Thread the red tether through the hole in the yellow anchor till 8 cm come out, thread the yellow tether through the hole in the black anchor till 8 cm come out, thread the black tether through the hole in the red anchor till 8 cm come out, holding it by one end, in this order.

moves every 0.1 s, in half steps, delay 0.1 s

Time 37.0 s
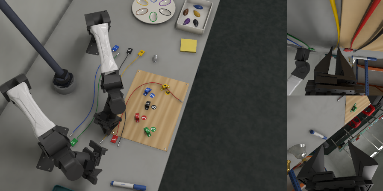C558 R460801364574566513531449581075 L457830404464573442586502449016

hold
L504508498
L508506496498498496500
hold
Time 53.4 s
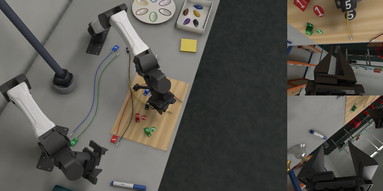C558 R460801364574566513531449581075 L514817421533584457577503564015

L417496461492568496500
L416496463494566496500
L416496465494566496500
L420498465492568496500
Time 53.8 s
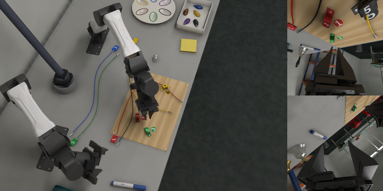C558 R460801364574566513531449581075 L499817414513581443597503526015

L418498465492568498500
L416502467492568498500
L424510471494564498500
L432518474494558498500
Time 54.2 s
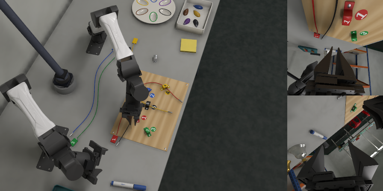C558 R460801364574566513531449581075 L484817407488578439599502483015

L451528477496548498500
L469536482496536500500
L483532487498524500500
L492524493500514500500
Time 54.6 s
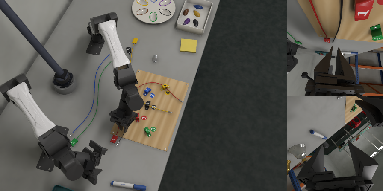C558 R460801364574566513531449581075 L476822403471577442590500456015

hold
hold
hold
L498510500502504502500
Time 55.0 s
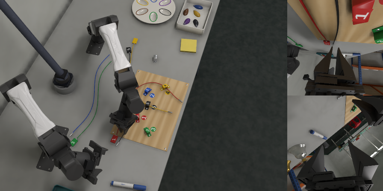C558 R460801364574566513531449581075 L475824402470577443588500453015

L496520498502506504500
L494526498504506504500
L496528498504506504500
L498526500
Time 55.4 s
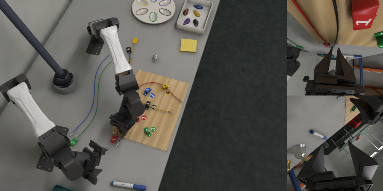C558 R460801364574566513531449581075 L475827402467577445587502451015

L496518500
L500510500
L500508500
hold
L502508500500502500484
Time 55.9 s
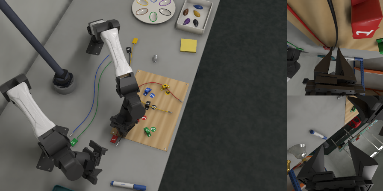C558 R460801364574566513531449581075 L474829402466577447586503450016

hold
hold
hold
hold
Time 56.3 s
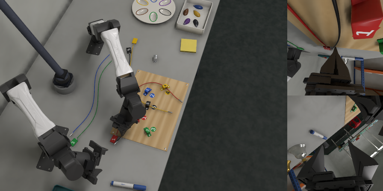C558 R460801364574566513531449581075 L474829402465577446586504449000

hold
hold
hold
L502494500
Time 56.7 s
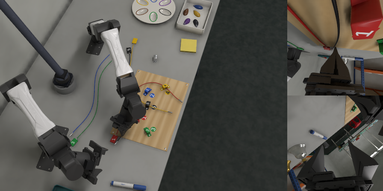C558 R460801364574566513531449581075 L474829402465577446586504449000

L500484502
L498484504502500498500
L498488504502500498516
L500494502
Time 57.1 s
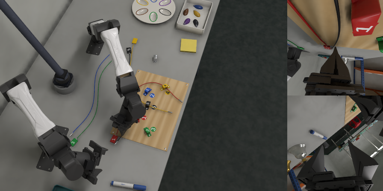C558 R460801364574566513531449581075 L474828402465577447586504449000

L502500502
L500506500
L500510500
L502512498
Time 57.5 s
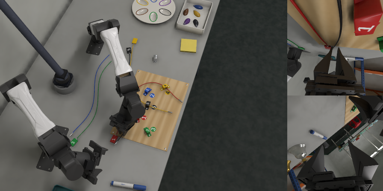C558 R460801364574566513531449581075 L474828403465578448586504449016

L502512500
hold
L502508500
hold
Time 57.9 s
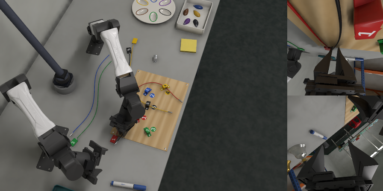C558 R460801364574566513531449581075 L474829403465577447586504449016

hold
L502506500500500498484
hold
hold
hold
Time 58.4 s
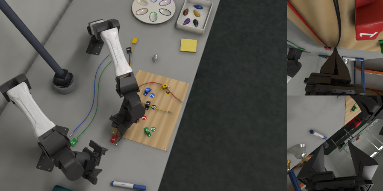C558 R460801364574566513531449581075 L473829403464577447586504449000

hold
hold
hold
hold
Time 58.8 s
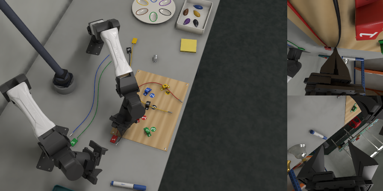C558 R460801364574566513531449581075 L473829403464577447586504449000

hold
hold
L504496500
L504484500
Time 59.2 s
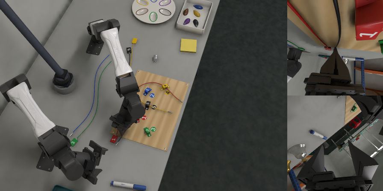C558 R460801364574566513531449581075 L473829403464577447586504449000

L504474500
L504470502
L504476504
hold
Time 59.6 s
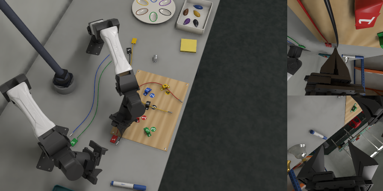C558 R460801364574566513531449581075 L474825403465577447586504449000

hold
hold
L502496500
hold
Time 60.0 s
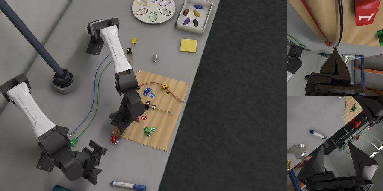C558 R460801364574566513531449581075 L474824403465577447586504449000

hold
hold
hold
L502494500500496498500
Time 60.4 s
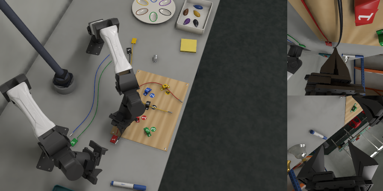C558 R460801364574566513531449581075 L474824403465577447586504449000

L504492500500490498500
L504486502500476498500
L504482504498464498500
L504484508498454496500
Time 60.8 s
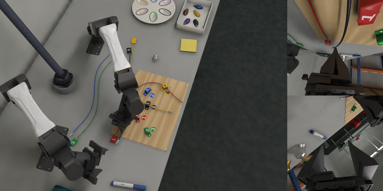C558 R460801364574566513531449581075 L474823403471578444590503457000

L505492514498448496500
L505494518498446496500
L505494520498446498500
L505492520498446498500
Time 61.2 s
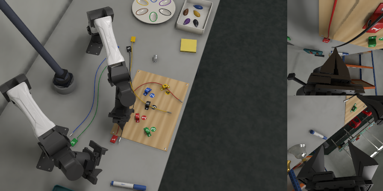C558 R460801364574566513531449581075 L475822406492577437599501488000

L503490522500444498500
L503488522500444496500
L503488520498444496500
L503490520498444496500
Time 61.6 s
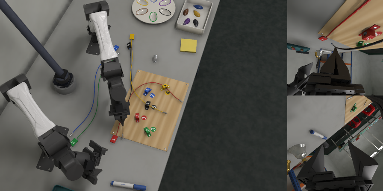C558 R460801364574566513531449581075 L475820410516577438597499523000

L503490520496444498500
L499492520496444498500
L495496520498444498500
L493500522500444498500
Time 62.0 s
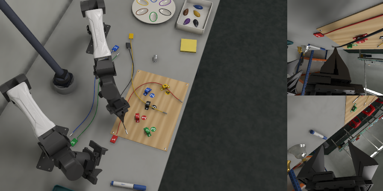C558 R460801364574566513531449581075 L476819413538575446583498556000

L491502523500444496500
L491506521500444496500
L491508521500444498500
L491506521498444498500
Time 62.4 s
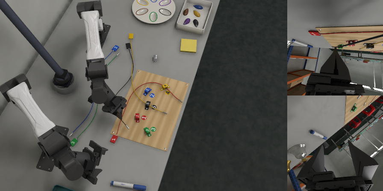C558 R460801364574566513531449581075 L474819416556574462559497581000

L491504521498444498500
L491504521500444496500
L489502523500446496500
L489502521500448498500
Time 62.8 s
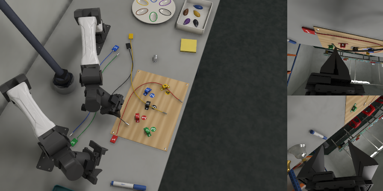C558 R460801364574566513531449581075 L472820420566573483527498596000

L489500519500454498500
L493500512500466498500
L497500510500478498500
hold
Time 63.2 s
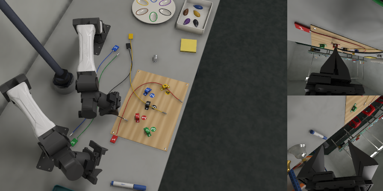C558 R460801364574566513531449581075 L471820423569572501501498600000

hold
L500500500
hold
hold
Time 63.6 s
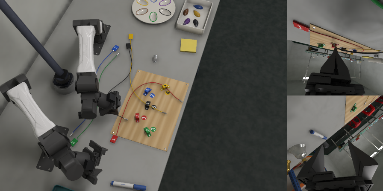C558 R460801364574566513531449581075 L470820423569572502499498600000

hold
L504502502500496494500
L508502504499494490500
L512502505501492486500
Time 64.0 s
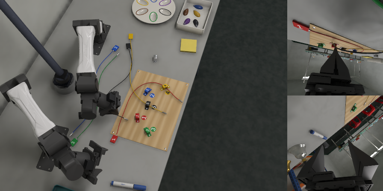C558 R460801364574566513531449581075 L471820423570571503498498600000

L516504507501490482500
L518506507503488480500
L520506507501488480500
L516504507501488482500
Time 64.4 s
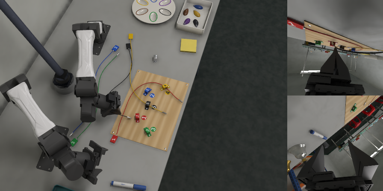C558 R460801364574566513531449581075 L474821424577563508491498600000

L512502505501492486500
hold
hold
L502500500500498498500
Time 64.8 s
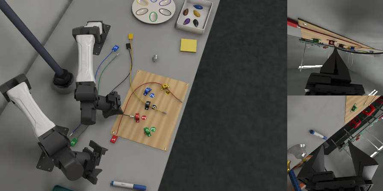C558 R460801364574566513531449581075 L476821425581557512487498599000

hold
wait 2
L504500502
L506500502
L510500499
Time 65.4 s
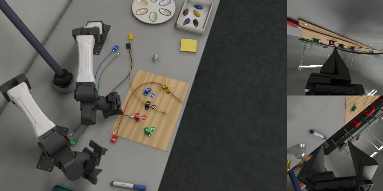C558 R460801364574566513531449581075 L476821425581557513486498599000

L512500499
L512502499
L510508499500500502500
L510512499500500508500
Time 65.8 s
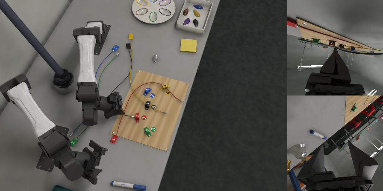C558 R460801364574566513531449581075 L478822425581557513485498599000

L508514498499502514500
L510516497497502518500
L510514495497502518500
L506510496499500514500
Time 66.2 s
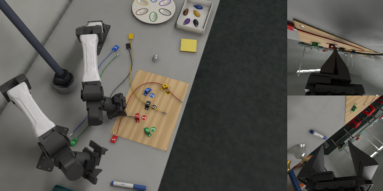C558 R460801364574566513531449581075 L480825425576564512486498599000

hold
hold
hold
hold
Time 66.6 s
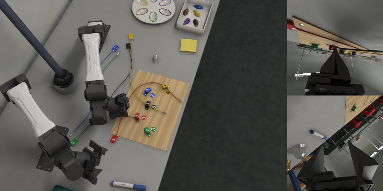C558 R460801364574566513531449581075 L480825425573567512486498599000

hold
hold
hold
hold
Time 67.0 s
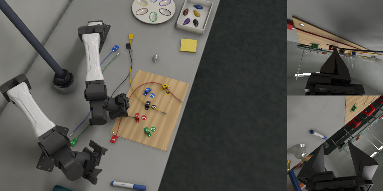C558 R460801364574566513531449581075 L480825425573567512486498599000

L506500498
L516500497
L526502496498502502500
L534504496498502504500
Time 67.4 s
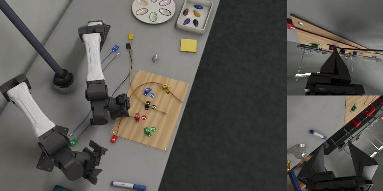C558 R460801364574566513531449581075 L482825425573567512486497599000

L532502496
L526500496498500502540
L514498497498500502540
L506498496498500502540
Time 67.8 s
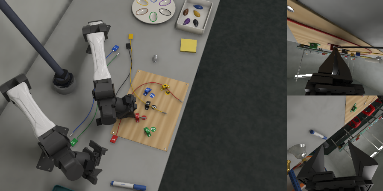C558 R460801364574566513530449581075 L487826425572568512487496599013

L505498490494500500522
hold
L502500494498500500500
L500498498
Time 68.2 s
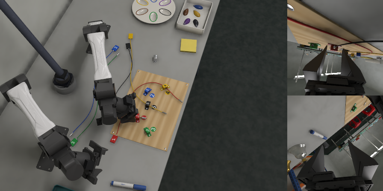C558 R460801364574566513531449581075 L488826424572569512486498599046

hold
hold
L502498500500502500500
L506492500500504502494
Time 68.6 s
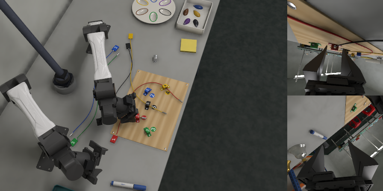C558 R460801364574566513531449581075 L488826424572569511486498599046

L516482499500510504500
L530474500500516506492
L552474503500526508500
L570480506501532510493
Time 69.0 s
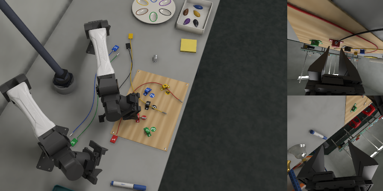C558 R460801364574566513531449581075 L492823424571570507494497600033

L585490511501536510500
L591498516501538510500
L591504518499538510500
L587506515499536510500
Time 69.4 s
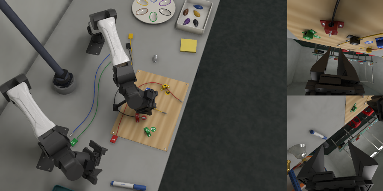C558 R460801364574566513531449581075 L507822427565575492516496599026

L571510510500530508500
L552512505500522506497
L534514502500514504497
L522510501
